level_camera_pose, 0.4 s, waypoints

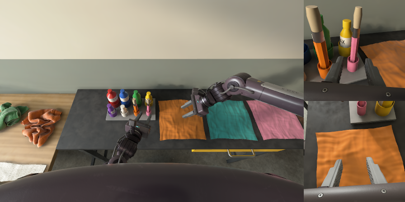R 171 618 326, -57 82 0, 0 0 100, 45. L -34 634 311, 32 34 88, 94 0 -34, 41. Base. Head 0 57. Camera 1568, 0 84 54, 100 0 0
R543655332443582500500500600045 L492659328532534588594500466041 B500500500 E500500

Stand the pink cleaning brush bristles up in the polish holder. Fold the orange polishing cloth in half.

R543654331443582500500500600045 L492658327532534588594500466041 B452443500
